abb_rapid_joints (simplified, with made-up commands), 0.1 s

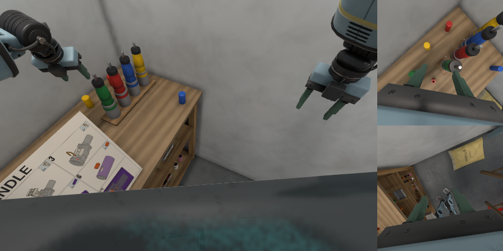R joints 142 -14 143 110 -127 -46 158, 415 -382 272, 0 0 -100, -62 -78 0, 62. L joints 99 45 -93 75 -104 66 37, 635 342 255, 39 3 -92, 6 -100 0, 62. Torso joints 502. Base. Head -4 54. Camera 106 -6 658, 59 -4 -81, -7 -100 0
T_ROB_R: MoveAbsJ [142.2,-13.8,143.4,109.6,-126.7,-45.8,157.7], v10, fine, tool0;
T_ROB_R: g_MoveTo 62.4;
T_ROB_L: MoveAbsJ [99.0,44.7,-93.1,74.7,-104.0,66.3,37.2], v10, fine, tool0;
T_ROB_L: g_MoveTo 62.4;
Set_torso [502.5];
Set_base [0.0,0.0,0.0];
Set_head [-4.3,54.1];

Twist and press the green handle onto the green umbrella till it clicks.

T_ROB_R: MoveAbsJ [142.3,-13.8,143.3,109.6,-126.7,-45.8,157.7], v10, fine, tool0;
T_ROB_L: MoveAbsJ [97.6,50.6,-93.2,77.5,-103.7,67.2,38.7], v400, fine, tool0;
Set_base [0.0,0.1,0.0];
